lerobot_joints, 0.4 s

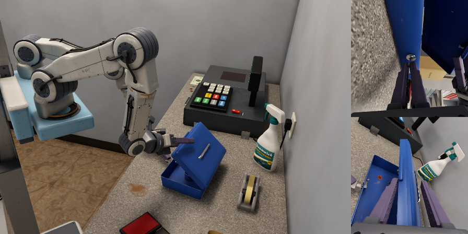R joints 57 57 135 119 73 -50, 651 -385 1081, 92 12 -38, 34 -73 59, 46. L joints -33 93 76 124 75 106, 641 -283 946, 5 -99 -15, 12 -14 98, 5. Torso joints 917. Camera 124 -1077 1677, 49 72 -49, 84 -55 4
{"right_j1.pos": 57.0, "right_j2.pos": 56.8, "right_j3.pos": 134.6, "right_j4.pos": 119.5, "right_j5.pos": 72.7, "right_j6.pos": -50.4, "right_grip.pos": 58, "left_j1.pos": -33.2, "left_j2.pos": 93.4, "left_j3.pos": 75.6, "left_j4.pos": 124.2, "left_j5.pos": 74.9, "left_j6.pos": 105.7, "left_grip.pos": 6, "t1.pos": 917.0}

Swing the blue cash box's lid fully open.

{"right_j1.pos": 57.0, "right_j2.pos": 46.9, "right_j3.pos": 119.0, "right_j4.pos": 103.8, "right_j5.pos": 56.7, "right_j6.pos": -6.5, "right_grip.pos": 57, "left_j1.pos": -33.0, "left_j2.pos": 92.9, "left_j3.pos": 76.4, "left_j4.pos": 123.6, "left_j5.pos": 74.4, "left_j6.pos": 106.6, "left_grip.pos": 0, "t1.pos": 916.8}
